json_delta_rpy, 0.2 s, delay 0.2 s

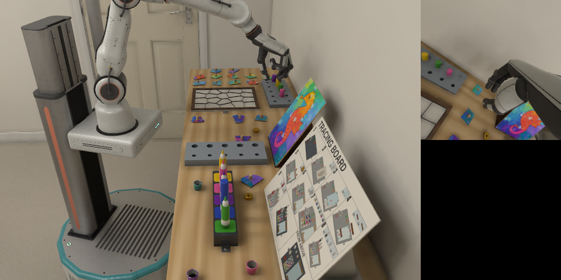R 651 274 190, 4 0 -100, 96 29 4, 29, tips 21 42 177, 34 91 178, 9 92 177, -14 57 94, -30 55 85. Base. Camera 824 -1187 766, -25 82 -52, 96 28 -2

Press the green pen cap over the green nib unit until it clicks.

{"arm": {"position": {"x": 1.4, "y": 48.1, "z": -2.9}}}
